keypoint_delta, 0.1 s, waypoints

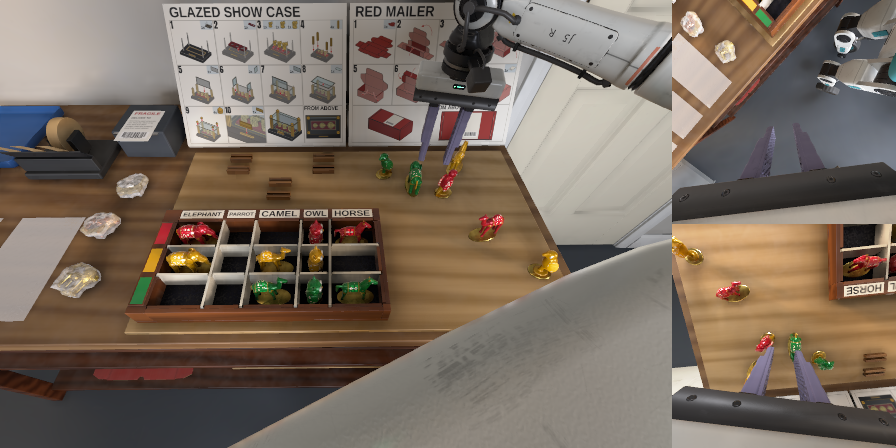R 194 408 482, 0 100 -1, -97 0 23, 36. L -455 275 -2, 0 100 0, 80 0 -60, 32. Base. Head -25 53. Camera 516, 0 80 61, 100 0 0

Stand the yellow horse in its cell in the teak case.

R559501549495501486508501518 L500500500504500497497500503 B500500500 E501500
